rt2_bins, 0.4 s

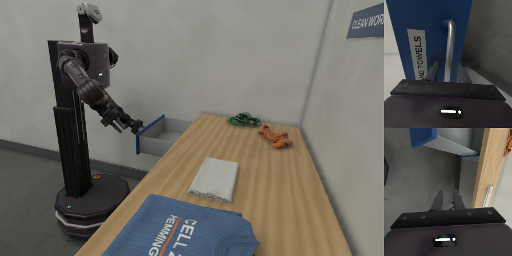R 293 -129 840, 71 -1 -70, 70 0 71, 24. L 335 238 671, 89 -15 -43, -43 7 -90, 44. Base. Camera 826 -1370 1372, -9 93 -36, 99 12 7

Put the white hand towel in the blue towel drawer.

0 128 128 128 128 128 128 199 124 129 130 128 128 128 144 128 128 128
